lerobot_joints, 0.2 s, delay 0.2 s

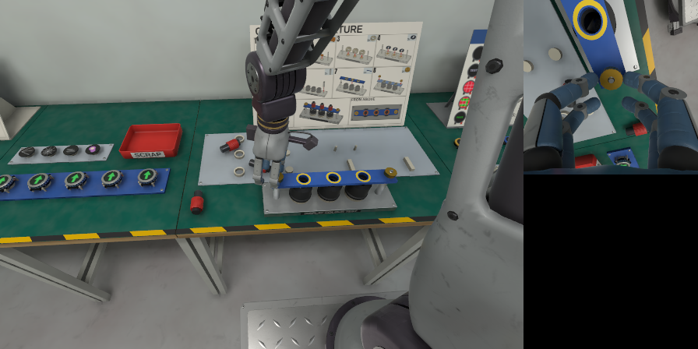R joints -21 16 132 0 32 -140, 656 140 106, 0 0 -100, -94 33 0, 29, tips 18 -22 147, 18 23 146, -18 22 147, -18 -23 146. Torso joints 384. Base. Head -4 51. Camera 298 185 546, 63 -4 -78, -7 -100 0
{"j1.pos": -21.1, "j2.pos": 16.3, "j3.pos": 131.8, "j4.pos": -0.3, "j5.pos": 31.8, "j6.pos": -139.5, "grip.pos": 23, "thumb_x.pos": 18.4, "thumb_y.pos": -22.4, "thumb_z.pos": 146.7, "index_x.pos": 18.4, "index_y.pos": 22.6, "index_z.pos": 146.3, "middle_x.pos": -18.4, "middle_y.pos": 22.3, "middle_z.pos": 146.7, "ring_x.pos": -18.4, "ring_y.pos": -22.5, "ring_z.pos": 146.4, "t1.pos": 384.1, "forward.pos": 0.0, "left.pos": 0.0, "turn_left.pos": 0.0, "pan.pos": -3.8, "tilt.pos": 50.8}

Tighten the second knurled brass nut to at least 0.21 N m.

{"j1.pos": -21.4, "j2.pos": 15.7, "j3.pos": 132.9, "j4.pos": -0.1, "j5.pos": 31.3, "j6.pos": -163.2, "grip.pos": 8, "thumb_x.pos": 18.5, "thumb_y.pos": -15.8, "thumb_z.pos": 145.0, "index_x.pos": 18.4, "index_y.pos": 15.4, "index_z.pos": 144.7, "middle_x.pos": -18.4, "middle_y.pos": 12.8, "middle_z.pos": 144.8, "ring_x.pos": -18.4, "ring_y.pos": -14.1, "ring_z.pos": 144.4, "t1.pos": 384.1, "forward.pos": 0.0, "left.pos": 0.0, "turn_left.pos": 0.0, "pan.pos": -3.8, "tilt.pos": 50.8}
